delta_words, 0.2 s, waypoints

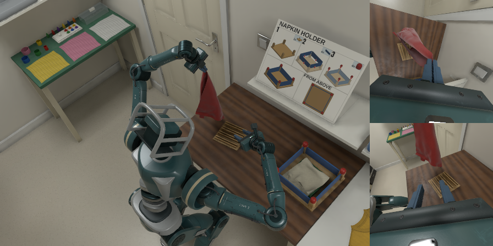R 79 1371 975, -46 47 75, 85 -1 53, 40. L -70 1160 1237, 32 90 28, 69 -43 59, 2. Base. Camera 2369, -11 78 61, 99 14 0

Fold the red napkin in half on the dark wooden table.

R right 0 tipaway 0 open 1 L left 4 up 12 near 13 ccw 2 tipright 1 open 3 B499500500
